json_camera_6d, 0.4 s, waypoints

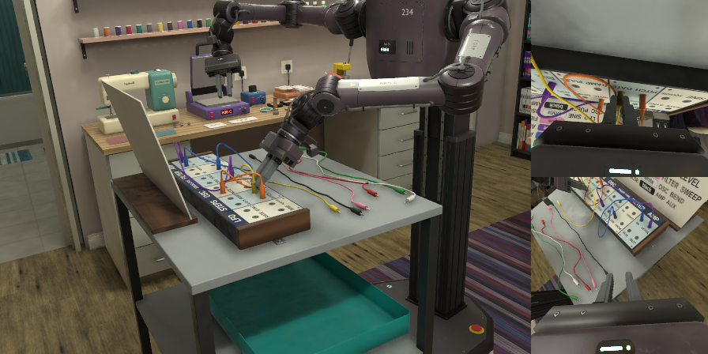R -129 -267 1621, 8 97 -24, -97 13 18, 22. L -18 11 1230, -58 81 -2, 48 32 -82, 9. Base. Camera 491, -6 -94 -33
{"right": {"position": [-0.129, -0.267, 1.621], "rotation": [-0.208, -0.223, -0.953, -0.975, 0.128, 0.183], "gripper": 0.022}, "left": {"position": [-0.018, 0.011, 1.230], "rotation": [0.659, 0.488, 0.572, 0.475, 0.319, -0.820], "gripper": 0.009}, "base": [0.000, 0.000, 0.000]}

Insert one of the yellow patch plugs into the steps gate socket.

{"right": {"position": [-0.097, -0.239, 1.567], "rotation": [-0.127, -0.249, -0.960, -0.983, 0.160, 0.088], "gripper": 0.022}, "left": {"position": [-0.017, 0.009, 1.230], "rotation": [0.660, 0.488, 0.572, 0.475, 0.319, -0.820], "gripper": 0.022}, "base": [0.000, 0.000, 0.000]}
